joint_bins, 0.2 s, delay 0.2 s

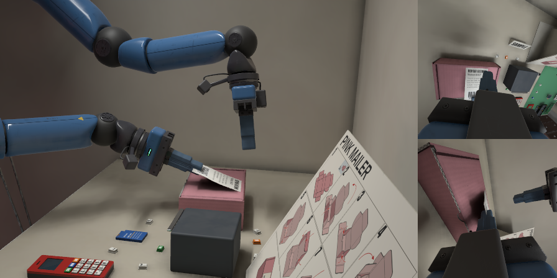R joints -38 0 89 -61 -43 -21, 571 -5 906, 94 -3 -35, 35 -1 94, 0. L joints -16 45 56 13 -89 16, 685 -13 968, 12 -26 -96, -5 -96 26, 0. Torso joints 724. Base. Camera 663 -1057 1233, -6 97 -24, 100 7 3

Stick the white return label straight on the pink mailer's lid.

128 128 127 126 128 130 1 127 125 113 128 146 125 0 128 128 128 128
